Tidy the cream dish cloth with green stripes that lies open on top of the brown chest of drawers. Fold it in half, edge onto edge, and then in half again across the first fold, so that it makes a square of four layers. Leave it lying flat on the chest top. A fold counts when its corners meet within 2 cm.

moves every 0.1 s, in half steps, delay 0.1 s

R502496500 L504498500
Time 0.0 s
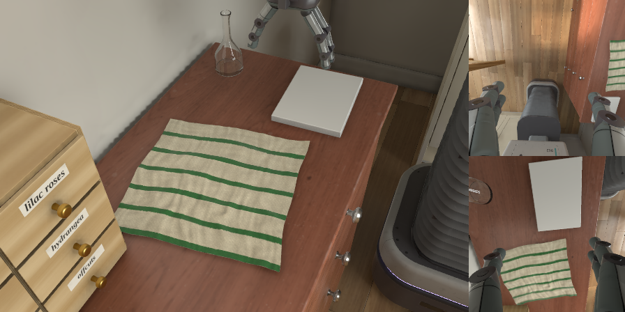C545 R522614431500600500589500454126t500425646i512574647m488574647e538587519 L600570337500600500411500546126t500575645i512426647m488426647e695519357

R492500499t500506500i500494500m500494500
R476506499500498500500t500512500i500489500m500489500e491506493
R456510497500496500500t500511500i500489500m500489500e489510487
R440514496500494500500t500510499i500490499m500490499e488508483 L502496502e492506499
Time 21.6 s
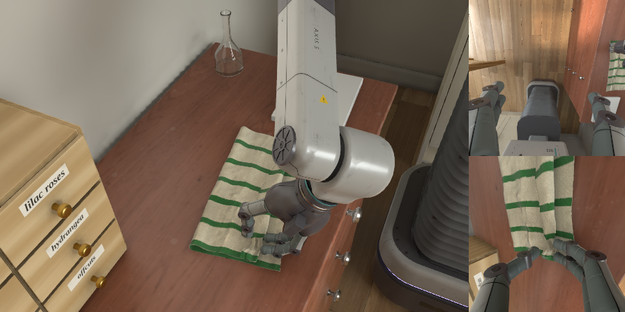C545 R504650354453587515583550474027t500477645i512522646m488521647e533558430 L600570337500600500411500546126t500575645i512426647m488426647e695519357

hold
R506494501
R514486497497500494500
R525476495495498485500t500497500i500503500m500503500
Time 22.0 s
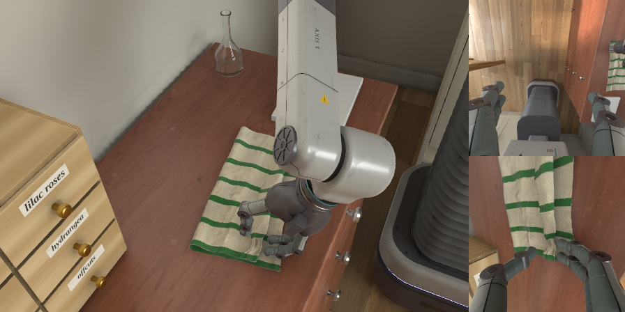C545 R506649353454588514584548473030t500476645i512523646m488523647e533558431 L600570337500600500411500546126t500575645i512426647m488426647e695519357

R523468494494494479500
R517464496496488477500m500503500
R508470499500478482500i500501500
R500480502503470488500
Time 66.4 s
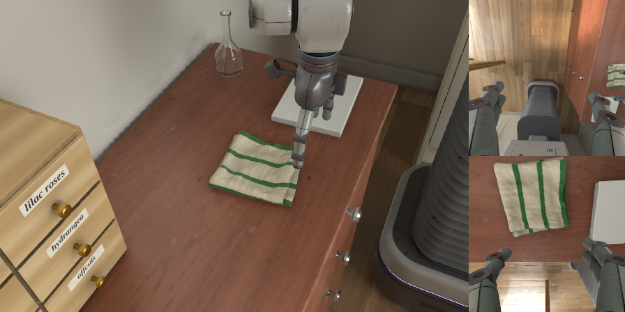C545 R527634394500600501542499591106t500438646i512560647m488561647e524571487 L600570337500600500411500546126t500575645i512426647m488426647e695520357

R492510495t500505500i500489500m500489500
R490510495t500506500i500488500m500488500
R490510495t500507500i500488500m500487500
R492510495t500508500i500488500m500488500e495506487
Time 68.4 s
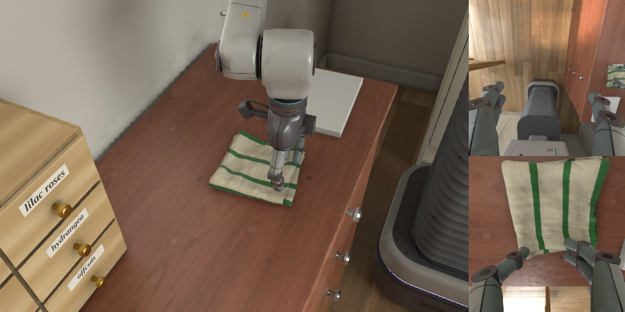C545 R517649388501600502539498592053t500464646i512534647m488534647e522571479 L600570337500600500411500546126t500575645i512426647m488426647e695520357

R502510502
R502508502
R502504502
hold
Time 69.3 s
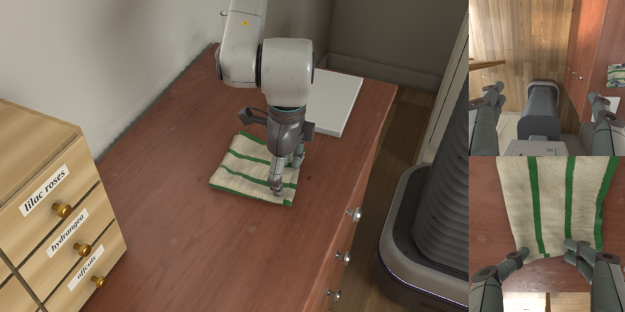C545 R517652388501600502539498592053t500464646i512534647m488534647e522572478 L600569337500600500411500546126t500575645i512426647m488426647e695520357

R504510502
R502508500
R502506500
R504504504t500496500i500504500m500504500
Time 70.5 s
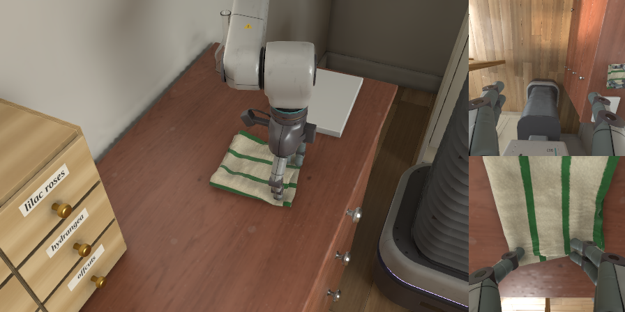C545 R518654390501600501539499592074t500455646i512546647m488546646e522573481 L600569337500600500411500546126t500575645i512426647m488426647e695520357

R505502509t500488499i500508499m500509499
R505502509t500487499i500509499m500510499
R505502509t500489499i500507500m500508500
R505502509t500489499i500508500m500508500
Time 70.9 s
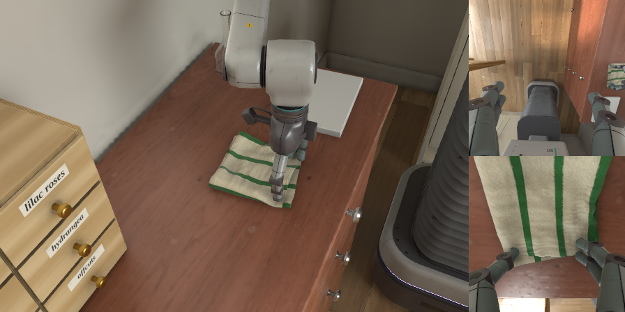C545 R519654392501600501539498592093t500445645i512555646m488556646e522574483 L600570337500600500411500546126t500575645i512426647m488426647e695520357

R505502509m500502500
R505502511t500491499i500508499m500501500
R505502511i500506500m500498501
R505502509t500492500i500508500m500501501
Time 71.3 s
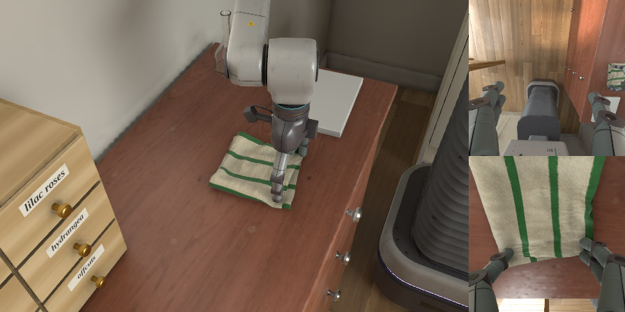C545 R519654393501600501539498592104t500437644i512559646m488559646e523574484 L600570337500600500411500546126t500575645i512426647m488426647e695520357

R505502509i500509500
R507502511t500493499i500512498m500504500
R507504513i500513498
Rt500494499i500514497
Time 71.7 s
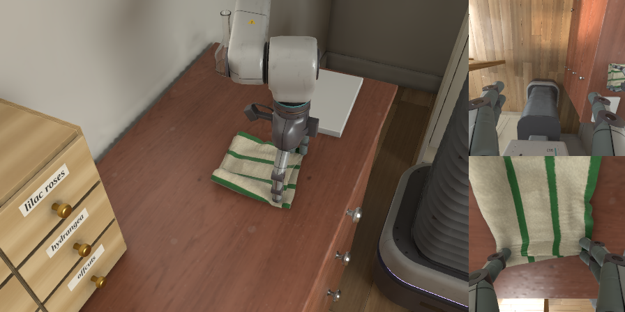C545 R520654394501600501539498592109t500434645i512558648m488561647e523575486 L600570337500600500411500546126t500575645i512426647m488426647e695520357

R503504506t500495499i500515497
R504504504502500500500
Ri500516496
Rt500496499
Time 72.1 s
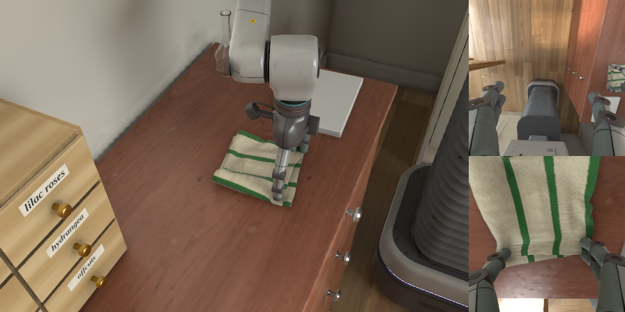C545 R520654395501600502539498592111t500434645i512561648m488563647e523575486 L600570337500600500411500546126t500575645i512426647m488426647e695520357

Ri500503499
R502502502t500504501i500496501m500499500
Rt500510502i500491503m500496501
R502488502t500514503i500490503m500493501
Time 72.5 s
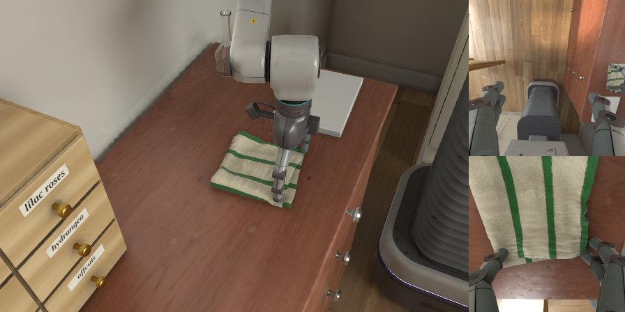C545 R520655395501600501539499592118t500431644i512570645m488562647e523575486 L600569337500600500411500546126t500575645i512426647m488426647e695520357

R504470504t500514503i500491503m500493501
R510448503t500507502i500496502m500498501
R520430502500500500500t500492501i500504500m500508501
R528422501t500483499i500511499m500512500
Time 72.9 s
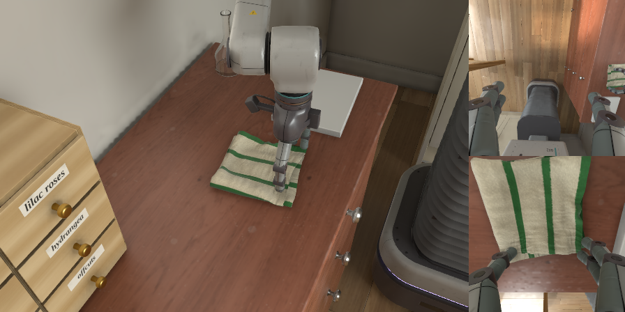C545 R521647395501600502539498592099t500443647i512562648m488557648e523574488 L600570337500600500411500546126t500575645i512426647m488426647e695520357

R532424501t500486499i500511498m500513499
R530438501498500500500t500491498m500510498
R522456500t500495499
R514474501500500500500t500497499
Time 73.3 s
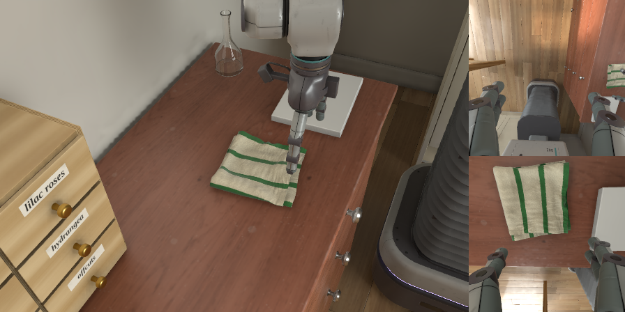C545 R527633395501600501539499592126t500427646i512573647m488572647e524572489 L600569337500600500411500546126t500575645i512426647m488426647e695520357

hold
R504496502
hold
hold
R504500500501498506500
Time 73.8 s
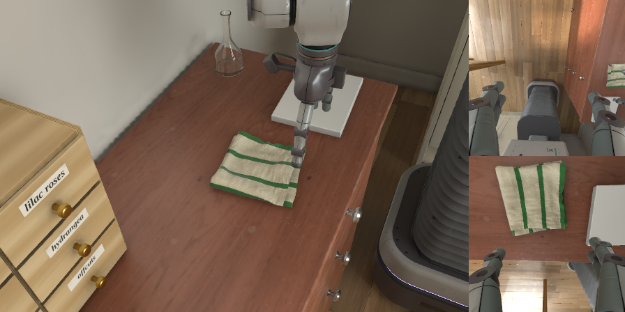C545 R528631395501600501539499592126t500425645i512573647m488574646e524572489 L600570337500600500411500546126t500575645i512426647m488426647e695520357

R508504499505498513500
R512508499510500519500
R514512499513500526500e495474455
R516514498515500530500
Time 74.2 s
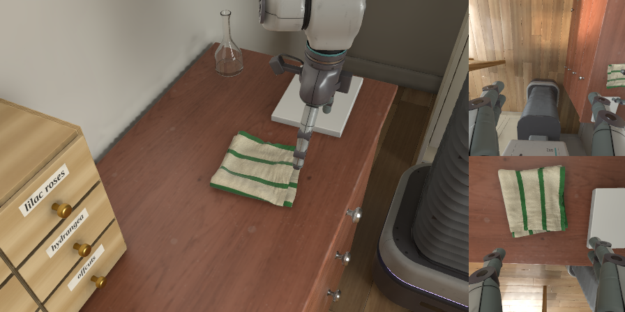C545 R529633395490599506538498592126t500425645i512573647m488574646e523568484 L600569337500600500411500546126t500575645i512426647m488426647e695519357

R518516498515500532500
R516516500515500532500
R516516500515500530500
R516516500515500530500
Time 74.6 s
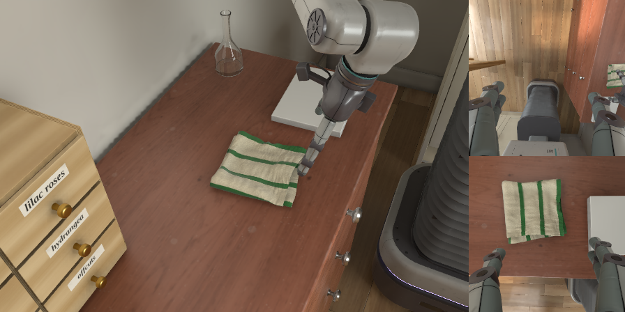C545 R532637395465592518539496592126t500425645i512574647m488574646e524560471 L600570337500600500411500546126t500575645i512426647m488426647e695519357

R518516500515500530500
R516516498515500530500
R516516498517500530500
R516516500517500532500
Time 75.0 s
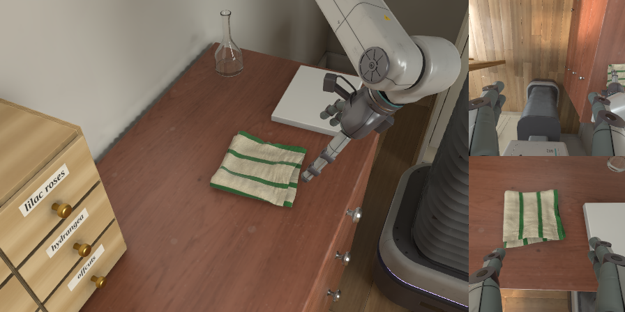C545 R534641395448581527540495592126t500425645i512574647m488574646e527554453 L600569337500600500411500546126t500575645i512426647m488426647e695519357

R516516500515500532500
R516516500515500530500
R514516499515500528500e527514418
R512514499512500523500
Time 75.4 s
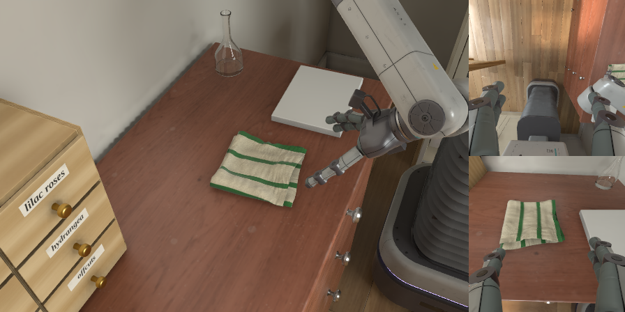C545 R537645394429560537541493591126t500425645i512574647m488574646e533554434 L600570337500600500411500546126t500575645i512426647m488426647e695519357

R510510501508498517500
R506502501505498511500
R504498502502500504500
hold
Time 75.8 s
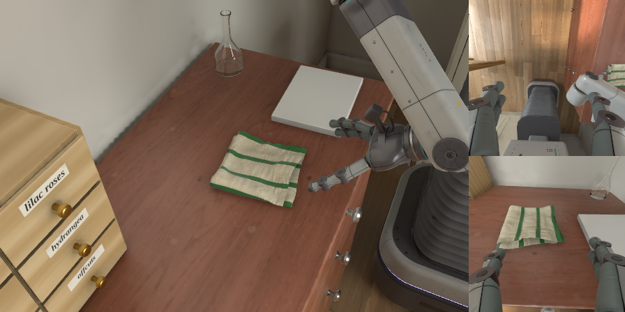C545 R538647394424553539541493591126t500425645i512574647m488574646e536556427 L600569337500600500411500546126t500575645i512426647m488426647e695519357

hold
hold
hold
R498496502497500494500
R492494503492500485500
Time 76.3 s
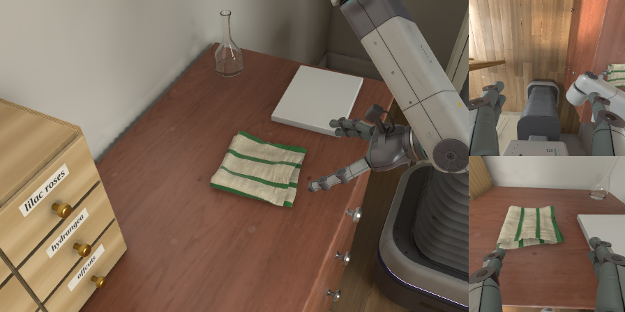C545 R537647394426555538541493591126t500425645i512574647m488574646e535555429 L600570337500600500411500546126t500575645i512426647m488426647e695519357

R485494505488500477500
R483494506487498472500
R483494506485498470500
R481492506483498468500
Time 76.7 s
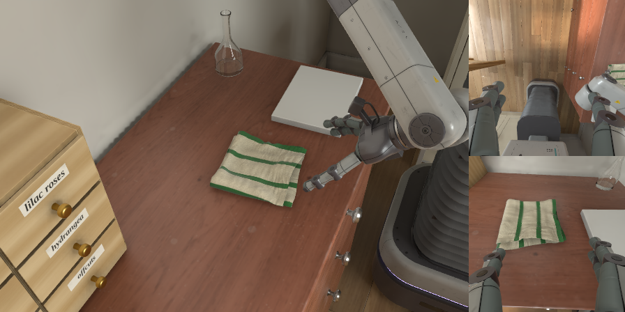C545 R534647395436569533540493592126t500425645i512574647m488574646e529554445 L600569337500600500411500546126t500575645i512426647m488426647e695519357

R481492504483498468500e472522594
R479492504483498468500e476532592
R479494506485498470500
R481494508485498470500
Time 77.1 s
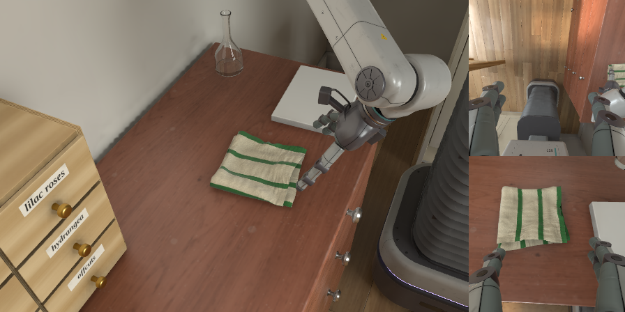C545 R530646396455586522537496593126t500425645i512574647m488574646e524560466 L600570337500600500411500546126t500575645i512426647m488426647e695520357

R481494506485498468500
R479494506483500468500
R479496506483500468500
R481496506485498470500
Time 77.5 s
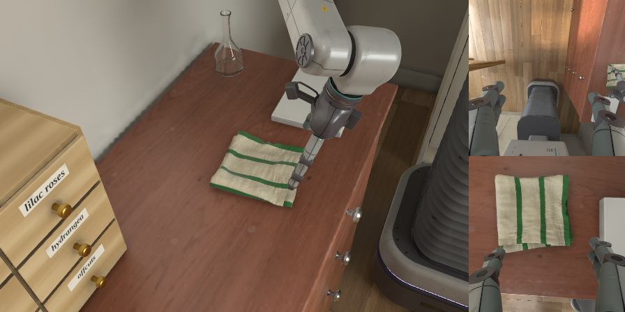C545 R526646397477597511535498593126t500425645i512574647m488574646e523569482 L600569337500600500411500546126t500575645i512426647m488426647e695520357

R485498506485498472500
R487502505487498474500
R489510505492500481500
R492520503495500489500
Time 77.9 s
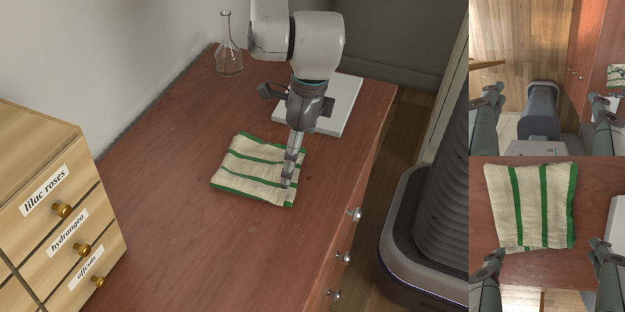C545 R522647397497600500534501594126t500425645i512574647m488574646e524576491 L600570337500600500411500546126t500575645i512426647m488426647e695520357

R496528502
R500530502
R502518500
hold
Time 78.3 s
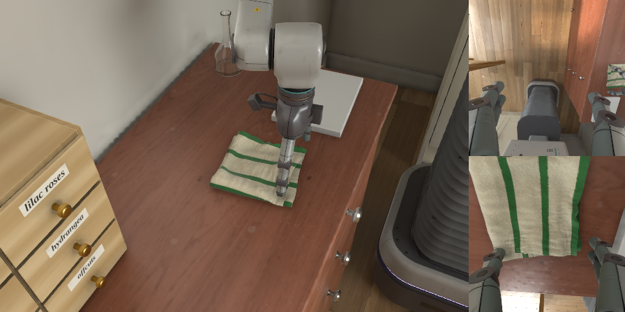C545 R521653398500600499534501594126t500425645i512574647m488574646e524577491 L600570337500600500411500546126t500575645i512426647m488426647e695520357

R504496502
hold
hold
R502498500
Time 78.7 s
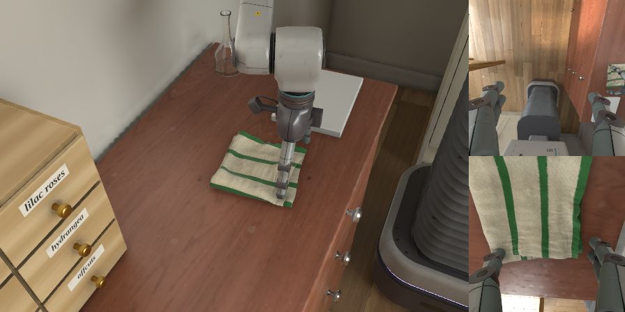C545 R521654398500600499534501594126t500425645i512574647m488574646e524577491 L600569337500600500411500546126t500575645i512426647m488426647e695520357

R502500500
R502500500
R502500500
R504500502
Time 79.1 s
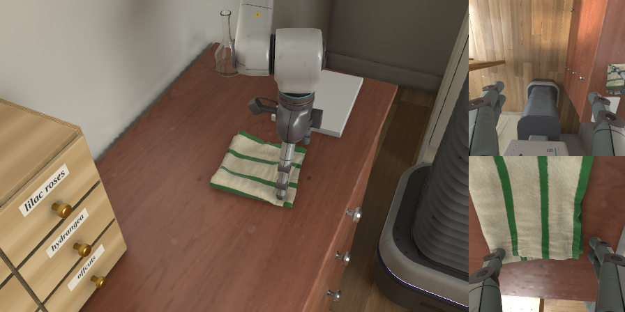C545 R521654397500600499534501594126t500425645i512574647m488574646e524577490 L600570337500600500411500546126t500575645i512426647m488426647e695520357

R504502502t500502500i500499500m500499500
R502500500t500505501i500497501m500496501
R500500498t500503500i500498500m500497500
R500500496t500503502i500498501m500498501
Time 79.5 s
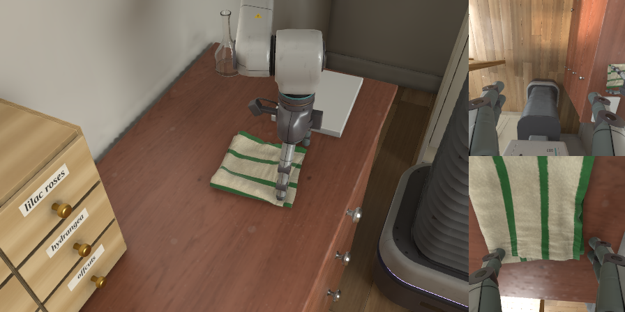C545 R521655397499600498534502594126t500426645i512572647m488572647e524576490 L600569337500600500411500546126t500575645i512426647m488426647e695520357

R500500496t500507502i500496501m500496501
Rt500510503i500493502m500493502
R500500498t500510503i500492502m500493502
R500500498
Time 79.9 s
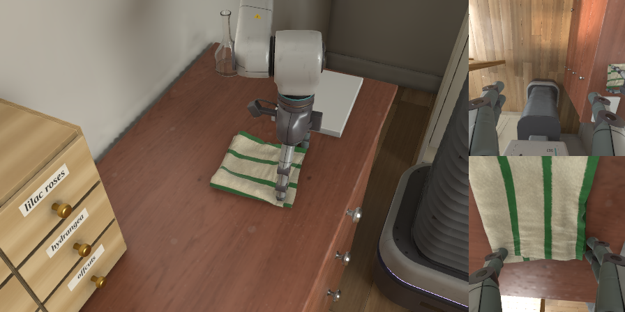C545 R521654396499600498534502594120t500430646i512568648m488567648e524576489 L600570337500600500411500546126t500575645i512426647m488426647e695520357

R500502498t500508502m500496501
R500502498
R500502498i500497500m500497500
Rt500506500i500497500m500497500
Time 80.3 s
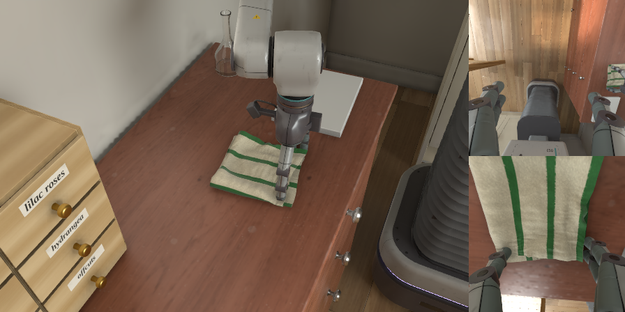C545 R520654395499600498534502594112t500435648i512565649m488564649e523575488 L600570337500600500411500546126t500575645i512426647m488426647e695520357

Ri500497500m500497500
Rt500506500i500496500m500496500
Rt500506501
Rt500507501i500495500m500495500
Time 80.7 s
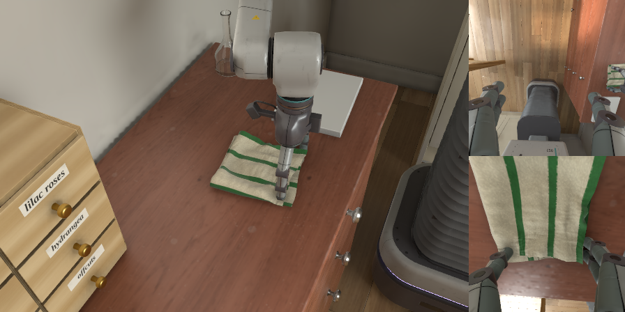C545 R520654395499600498534502594106t500438647i512561648m488561648e523575488 L600570337500600500411500546126t500575645i512426647m488426647e695520357

Ri500496500
Rt500507500i500496500m500496500
hold
Rt500504500
Rt500501499i500499499m500499499
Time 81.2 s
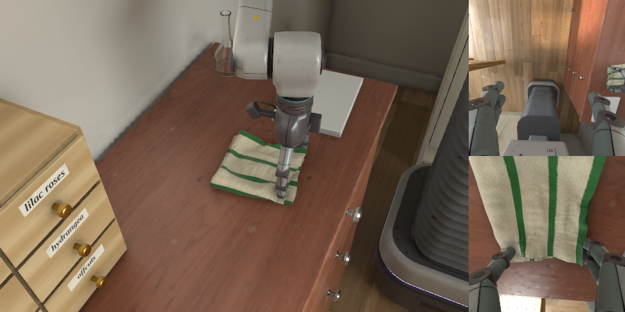C545 R520654395499600498534502594099t500442647i512558648m488558648e523575488 L600570337500600500411500546126t500575645i512426647m488426647e695520357

Ri500500499m500500499
hold
Ri500499500
Ri500499500m500499500
Rt500501500
hold
R504494502m500500499
R504474500t500498501i500502500m500502500
R508448501t500498500i500503500m500503500
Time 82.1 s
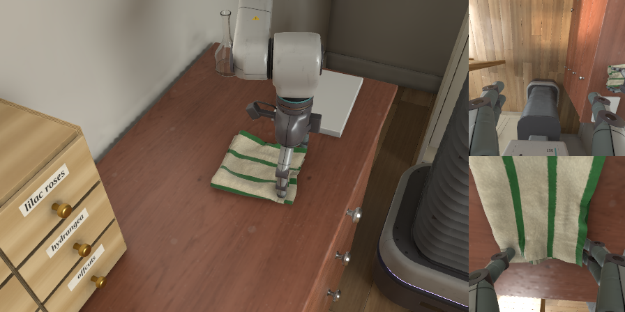C545 R520654395500600499534501594099t500441645i512558647m488557647e523575488 L600570337500600500411500546126t500575645i512426647m488426647e695520357

R522426500502504498500t500491500i500509500m500510500
R536420502504506498500t500488500i500514499m500511500
R536432502504506500500t500487500i500513500m500513500
R526452501502506500500
